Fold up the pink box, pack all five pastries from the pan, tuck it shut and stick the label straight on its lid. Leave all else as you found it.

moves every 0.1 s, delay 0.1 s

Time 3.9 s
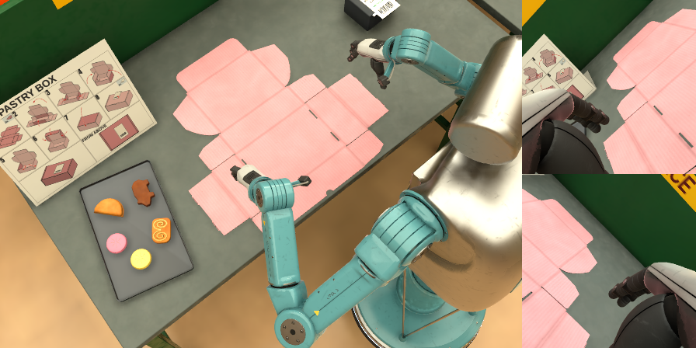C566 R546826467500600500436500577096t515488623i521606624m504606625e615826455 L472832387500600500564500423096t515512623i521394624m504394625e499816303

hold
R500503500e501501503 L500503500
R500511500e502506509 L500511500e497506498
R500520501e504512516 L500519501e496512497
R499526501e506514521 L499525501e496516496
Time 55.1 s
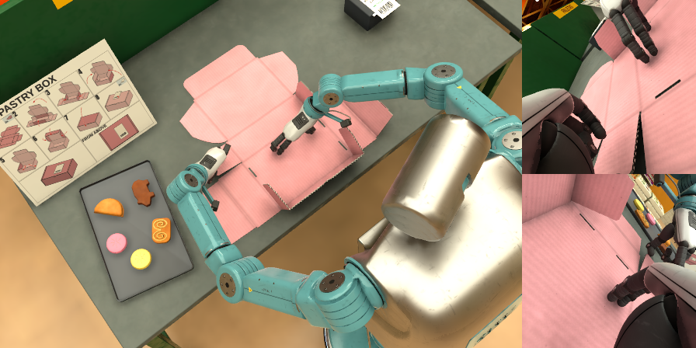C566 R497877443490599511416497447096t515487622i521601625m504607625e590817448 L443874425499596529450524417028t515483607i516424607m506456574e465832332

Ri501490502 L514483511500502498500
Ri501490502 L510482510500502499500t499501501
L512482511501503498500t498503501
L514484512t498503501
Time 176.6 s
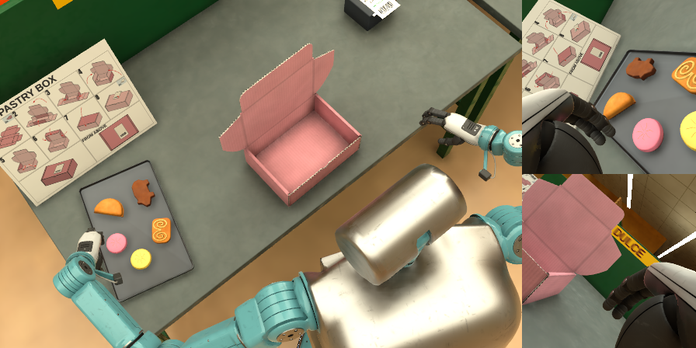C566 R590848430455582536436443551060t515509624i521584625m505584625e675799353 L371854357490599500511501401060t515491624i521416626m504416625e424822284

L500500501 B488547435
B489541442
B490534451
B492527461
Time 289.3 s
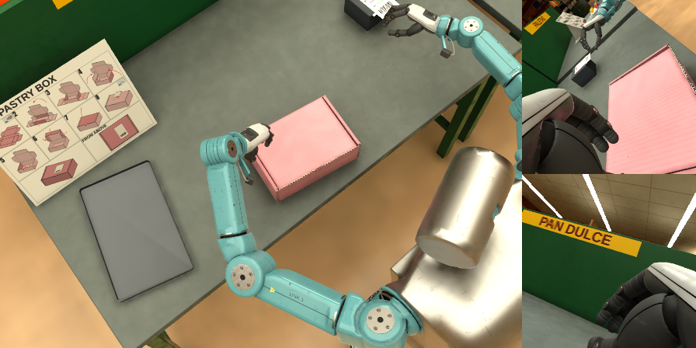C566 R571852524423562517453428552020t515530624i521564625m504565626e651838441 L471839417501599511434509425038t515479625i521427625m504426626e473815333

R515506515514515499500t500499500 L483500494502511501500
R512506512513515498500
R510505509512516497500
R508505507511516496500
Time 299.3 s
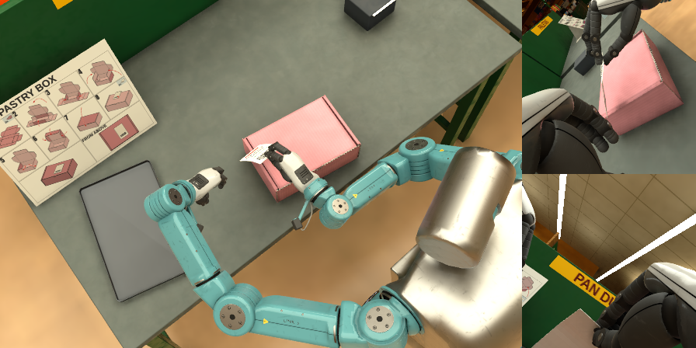C566 R482832411439549562474414544000t514541623i519551625m504552625e577845411 L445839389499599513439510422038t515479625i521427625m504426626e465816311

hold
hold
hold
B500500498
B498500487
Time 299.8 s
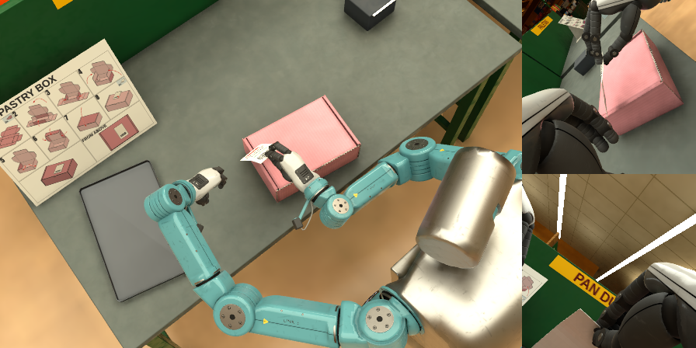C566 R482832411439550562474414544000t514541623i519551625m504552625e577845411 L445839389499599513439510422038t515479625i521427625m504426626e465816311

B495499470
B492498455
R501500501 B491498447
B492499450
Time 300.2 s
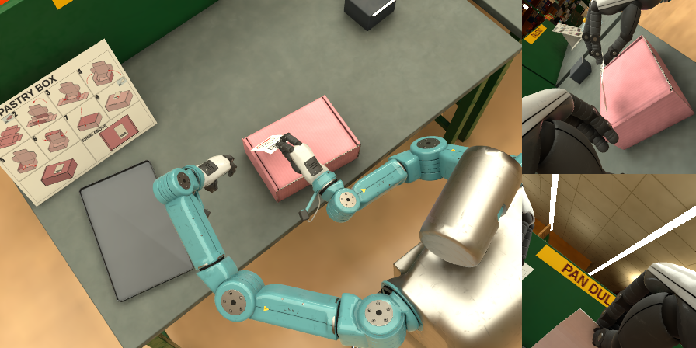C566 R494832421446550568479414546000t514541623i519551625m504552625e591845412 L455839404501599513431510428038t515479625i521427625m504426626e468816326

B494499462
B497500480
hold
hold
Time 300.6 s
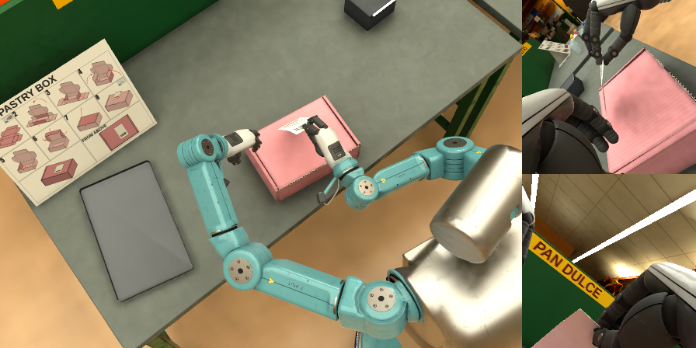C566 R507832430453550573484414548000t514541623i519551625m504552625e600845411 L466839416502599513424510435038t515479625i521427625m504426626e470816335

hold
Rt501512496m500494496
hold
hold
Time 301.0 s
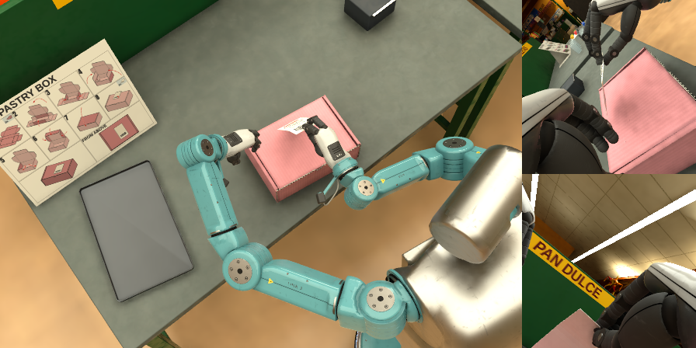C566 R506832429453550573483414548000t514541623i519551625m504552624e599845411 L465839415502599513425510435038t515479625i521427625m504426626e470816335

R495506498504501494500e494492501
R492510497507502489500e489486501
R494507498505502491500e491489500
R498503499
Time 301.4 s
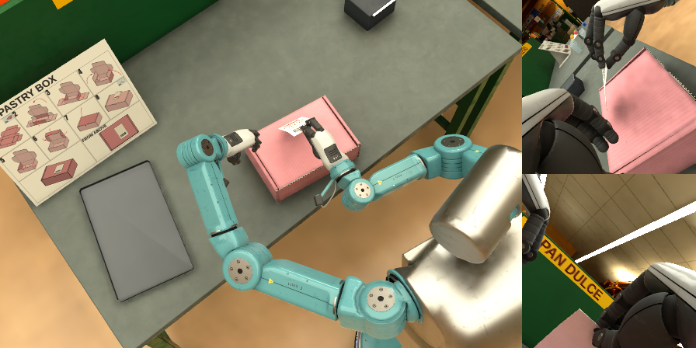C566 R505835429458549576477413544000t514541623i519551625m503552624e597842412 L465839415502599513425510435038t515479625i521427625m504426626e470816335

hold
hold
hold
hold
R499506501500499500500e501499502
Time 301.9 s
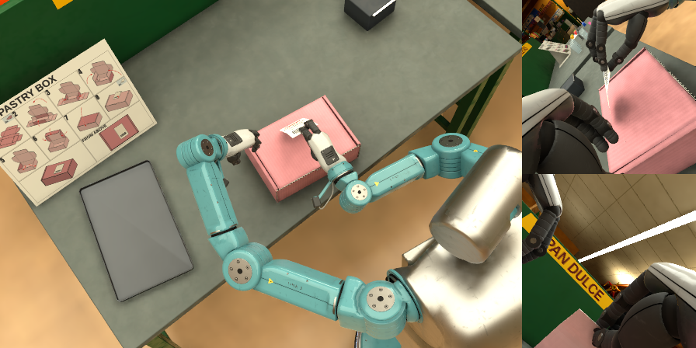C566 R504835429460550577475413543000t514541623i519551625m503552624e596841411 L465839415502599513425510435038t515479625i521427625m504426626e470816335

R499512501500498500500e503500504
R501513499500498500500e504502503
R503512496 L502500502
R504512493 L512504512499501501500
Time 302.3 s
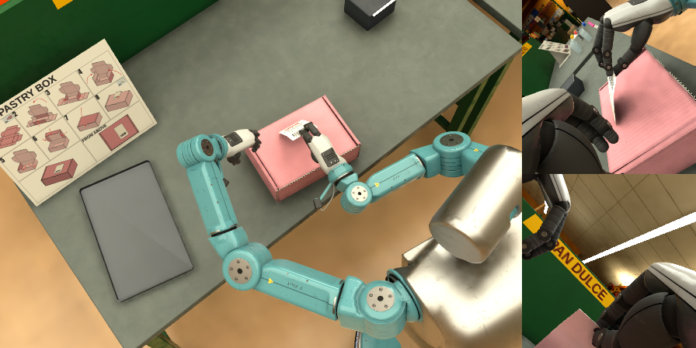C566 R504840429458550576474413542000t514541623i519551625m503552624e597841412 L465839416502599513425510435038t515479625i521427625m504426626e470816335

R504513492 L524509523498503502500
R504514493 L530511530498504502500
R504515493 L531511530497503502500
R504515494 L530511530497503502500
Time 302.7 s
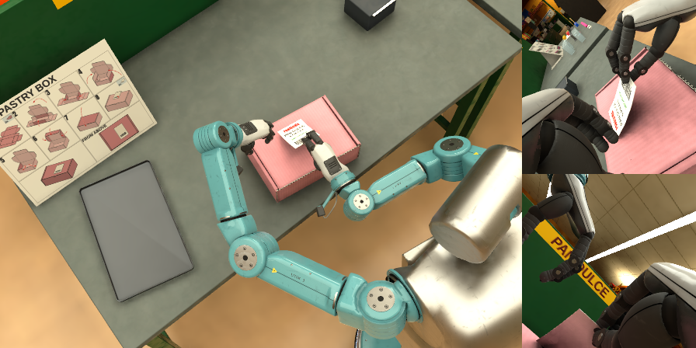C566 R506846425458550576474413542000t514541623i519551625m503552624e599845410 L477843426500600510422506438038t515479625i521427625m504426626e475817345

R504515495 L530511530498503502500
R503516496 L531511530498503502500
R502515496t500513495e501504497 L529510527498503502500
R501509498 L518506517499502502500
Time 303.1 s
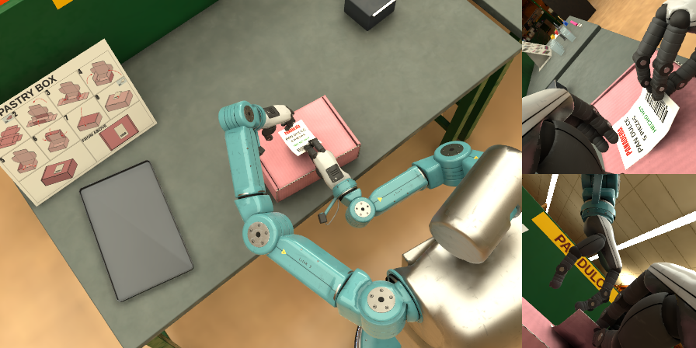C566 R507853423458550576474413542000t514541623i519551625m503552624e600848409 L490848438497600506419501442038t515479625i521427625m504426626e484816357

L506502506
hold
L500500500
hold
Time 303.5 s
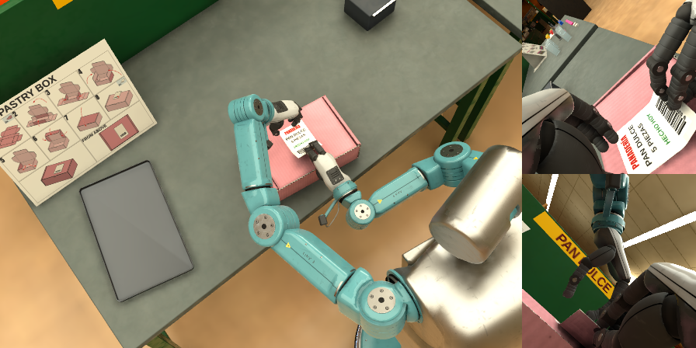C566 R507853423458550576474413542000t514541623i519551625m503552624e600848409 L491848440496600506418500442038t515479625i521427625m504426626e485816358

hold
hold
R500500499m501495498
hold
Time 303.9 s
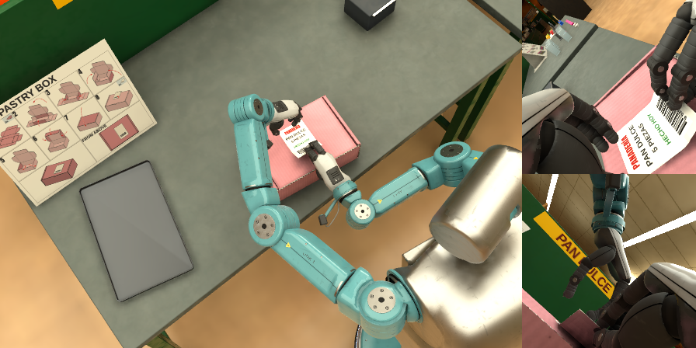C566 R507853423458550576474413542000t514541623i519551625m503552624e600848409 L491848440496600506418501442038t515479625i521427625m504426626e485816358

hold
hold
Rt500506498i500494498m500497499 L505506503
Rt500501500i500499500m499500500 L510512506
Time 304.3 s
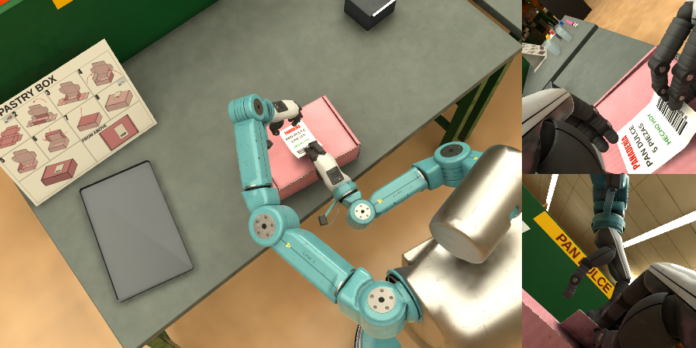C566 R507853423458550576474413542000t514541623i519551625m504552624e600848408 L491848440496600506418501442038t515479625i521427625m504426626e485816358

Rt500499500i500501500m500501500 L513515508
Rt500498500i500502500m500502500 L512514507
R500499500t500498500m500502500 L507512504
Rt500497500i500503500m500503500 L503509502
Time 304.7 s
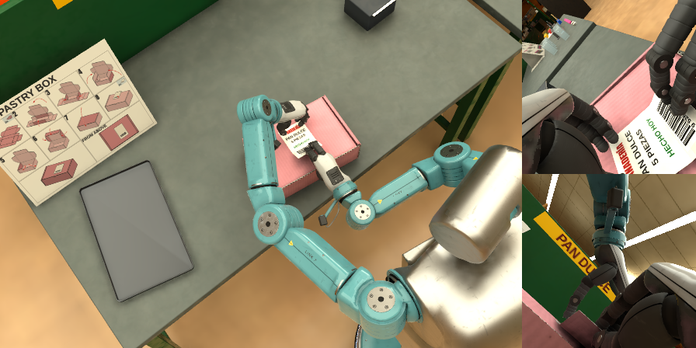C566 R507853423458550576474413542000t514539624i519553625m504554625e600848408 L496855443496600506418500442038t515479625i521427625m504426626e487819360

Rt501492500i500508500m500507500 L500507501
Rt501490500i501508500m500507500 L500506500
Rt502490501
Rt502493501i501503500
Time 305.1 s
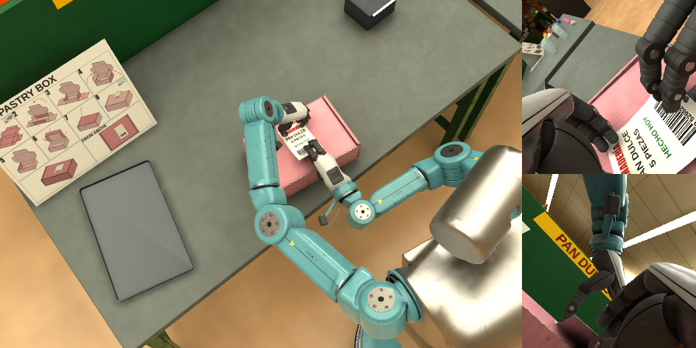C566 R507853423458550576474413542014t514531624i520560625m504560625e600848408 L497856443496600506418501442038t515480625i521427625m504426626e488820360

Ri501501500m501501501
Lt500500499
hold
Rt501500500 Li500499500
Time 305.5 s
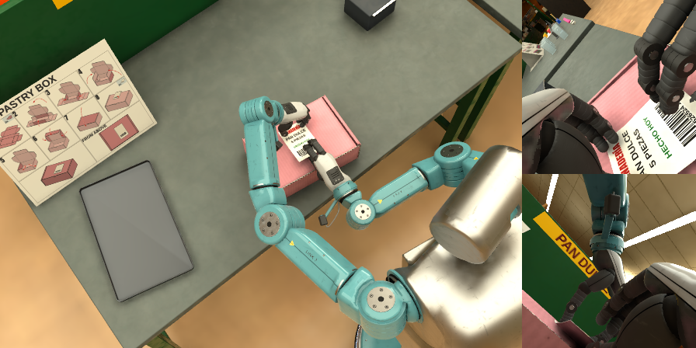C566 R507853423458550576474413542021t515526624i521562625m504562626e600848409 L497856443496600506418501442038t515480624i521427625m504426626e488820360

Rt501501500
R500500498t501502500
R502500495
R504500492t500502500 Lt500499501i500499501
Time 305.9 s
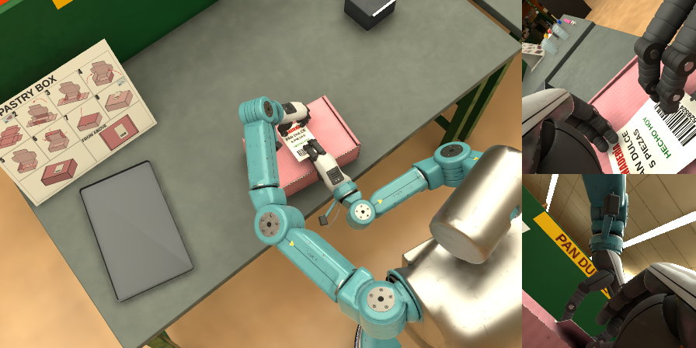C566 R508853422458550576474413542019t516528624i521562625m505562626e600848408 L497856443497600506418501442038t515480624i521427625m504426626e488820360

R505499491t500502500
R506499491 Lt500500501
R508499492499499500500t500502500 Li500499500
R515498499498496499500
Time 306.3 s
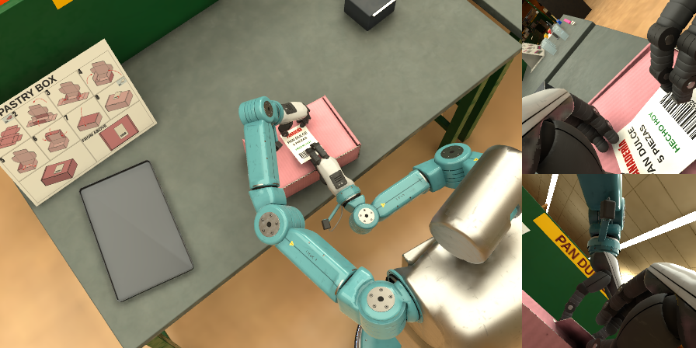C566 R510853419458550576474413542017t516530625i521562625m505562626e601849408 L497856443497600506418501442037t516479625i521427626m504426626e488820360

R525498513497492498500e531499529 Li500499500
R533499523496489498500e544496539 L499505500
R536499525495488498500e552493539
R530500521496490498500e546492530
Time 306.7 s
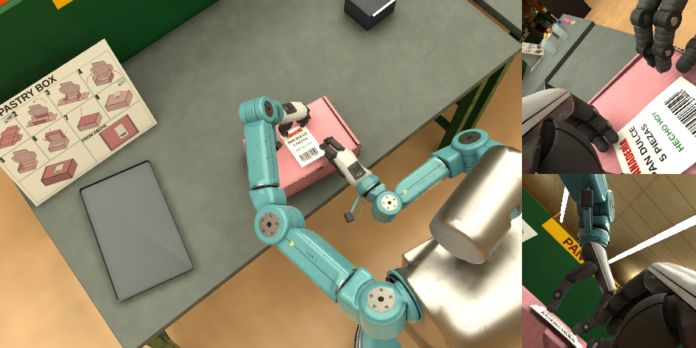C566 R523852425449555566465417543016t516531625i521562625m505562626e618849422 L497856443496600506418501442037t515479625i521427625m504426626e488820360

R520503515497493499500 Lt499501500
R511507508498496500500 L499504500
R504509503 L499503500
R500507501 L501503496
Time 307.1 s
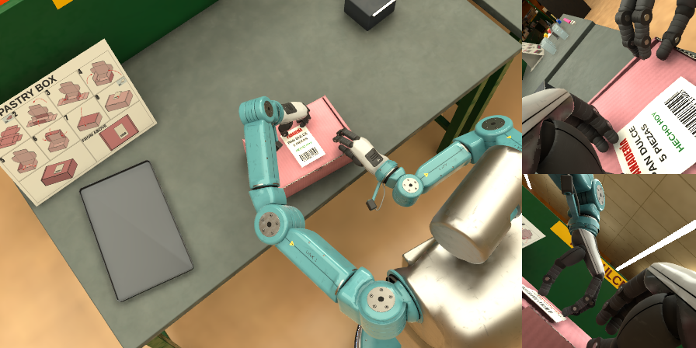C566 R528854429445557560462418543016t516531625i521562625m505562626e628847426 L497856443496600506418501442038t515479625i521427625m504426626e488820360

R499504501 L505503489t499501500e489506486
Rt499498500 L510503482i500499500e486509480
L511503480e487510479
L511503480
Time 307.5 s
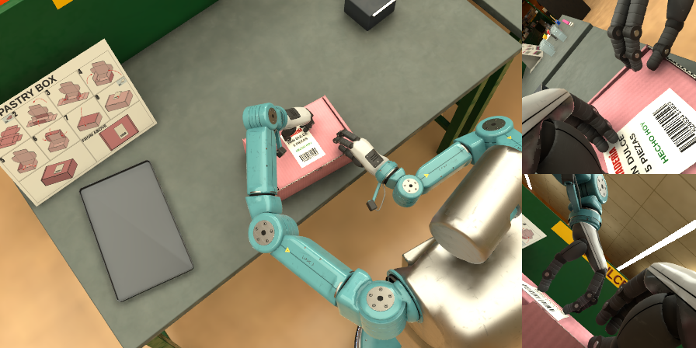C566 R528855429444557560462418543014t515533624i521562625m505562626e629848426 L500856437496600507418501442039t514480625i521426625m504426626e483823354

Rt499497501 L511503481
R500502501t499496501 L511503481t501501500
L511503480
Rt500495501 L511503480t502500500
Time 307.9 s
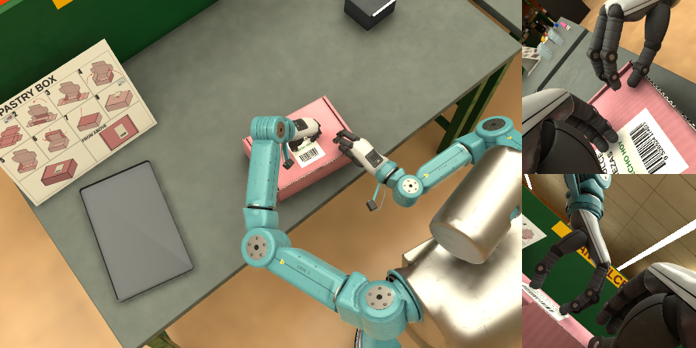C566 R528855429444557560462418543014t515533624i521562625m505562626e629848426 L504856430496600507418501442039t514480624i521426625m504426626e480826348

L512503480i500501500
R500497501 L509497485
R500486501t499494501 L504486492
R503477503 L494475494
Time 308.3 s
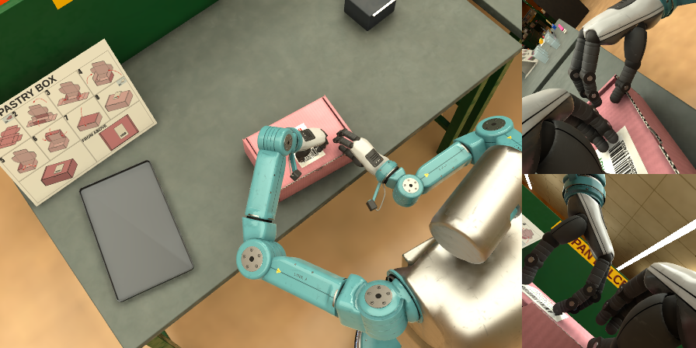C566 R528852429445558560462418543018t515529625i521562625m505562626e628847427 L508854423496600506418501442039t516480625i521427625m504426626e476827342

R509473507t500501500e505486512 L482472489500498499500t500499500
R516472514t500503500e515482516 L471474484500496500500
R524474521e526482516 L463477480500495500500
R530474525e535481516 L460478477500495500500
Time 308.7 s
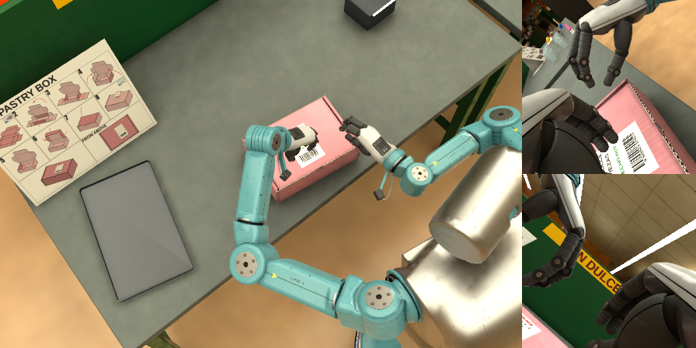C566 R533842433445558560462418543017t515530625i521562625m505562626e631842430 L499844418496600507421501439038t516480625i521427625m504426626e473823339

R532475526e538480514 L458479476500495500500
R531475526e539479512 L458479477501495500500
R531474526e539477509 L459479477501495500500
R524480520 L459479477500495500500
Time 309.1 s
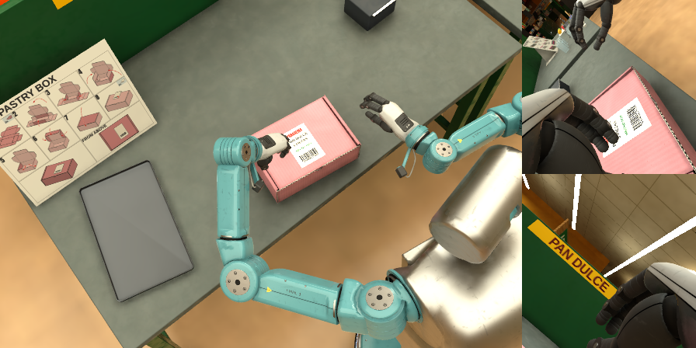C566 R549830445445557560462418543016t515531625i521562625m505562626e651831437 L479834408496600508426502433038t516480625i521427625m504426626e468817327

R512490509 L458479477500495500500
R503498502 L467484482500496500500
L484492491
L497498498
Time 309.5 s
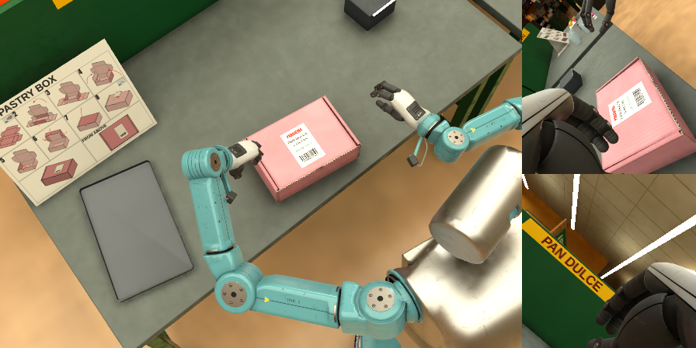C566 R552828447445557560462418543016t515531625i521562625m505562626e655829437 L466827401496600508430503429038t516480625i521427625m504426626e466813323

hold
hold
hold
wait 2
L499501501
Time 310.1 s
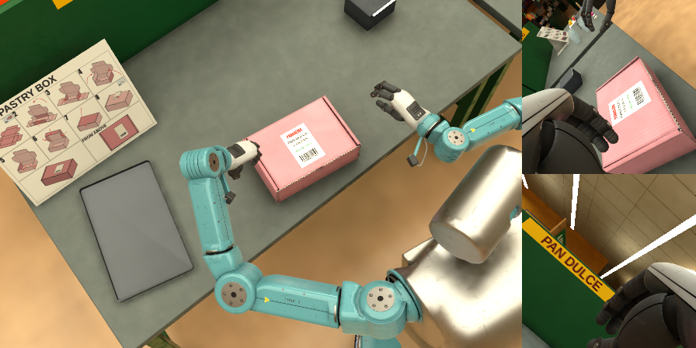C566 R552828447445557560462418543016t515531625i521562625m505562626e655829437 L466827401496600508430502429038t516480625i521427625m504426626e466813323

hold
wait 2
Rt500498500i500502500m500502500 Lt499503500i500497500m500498500
Rt500493500i500508500m500508500 Lt499508500i500492500m500492500
Rt500487500i500513500m500513500 Lt500514500i500487500m500487500
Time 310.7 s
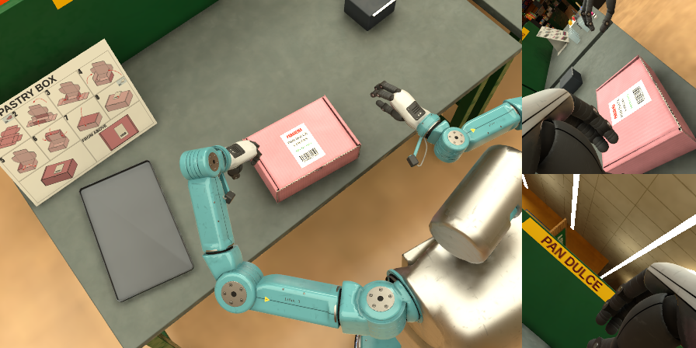C566 R552828447445557560462418543018t515530625i521563625m505563626e655829437 L466828401496600508430502429040t515481625i521425625m504425626e466813323

Rt500484499i500516500m500515500 Lt500514500i500487500m500487500
Rt500482499i500517500m500517500 Lt500509500
Rt500485500i500515500m500515500
hold
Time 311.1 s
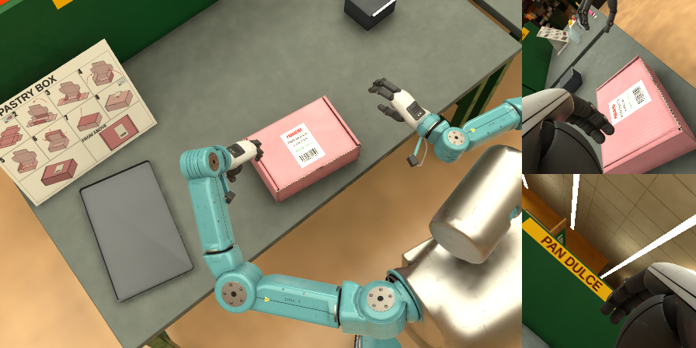C566 R552828447445557560462418543050t515514624i521580625m504579626e655829437 L466828401496600508430502429067t515494625i521412626m504412626e466813323

hold
hold
hold
hold
